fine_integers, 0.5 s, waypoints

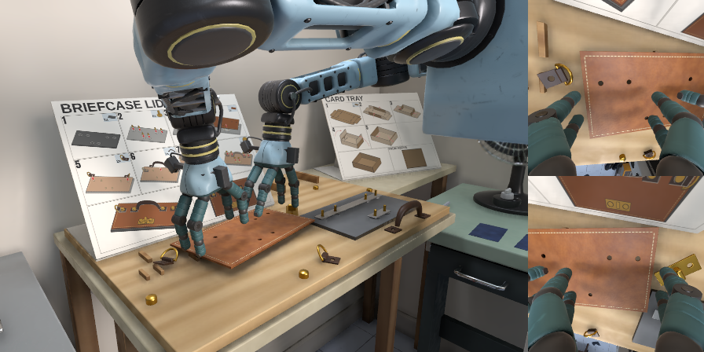R 389 175 65, -3 14 -99, 18 -97 -15, 112, tips 19 -66 131, 19 66 131, -19 66 131, -19 -66 131. L 359 335 65, 3 -17 -98, 18 -97 18, 93, tips 19 55 131, 19 -54 131, -19 -55 131, -19 55 131. Base. Camera -135 660 314, 72 -64 -26, -67 -75 -1
38898,17516,6547,-29824,-2785,217,11170,1862,-6615,13092,1857,6584,13074,-1857,6573,13131,-1857,-6644,13125,35921,33518,6471,29532,2699,214,9334,1860,5507,13130,1857,-5446,13092,-1857,-5484,13123,-1857,5483,13081,0,0,0

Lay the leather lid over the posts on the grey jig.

38905,17689,4398,-29851,-2764,165,11154,1861,-6675,13116,1857,6661,13045,-1857,6582,13123,-1857,-6691,13103,35904,33386,4342,29514,2813,311,9337,1860,5498,13061,1857,-5486,13084,-1857,-5523,13115,-1857,5522,13074,2,1,1
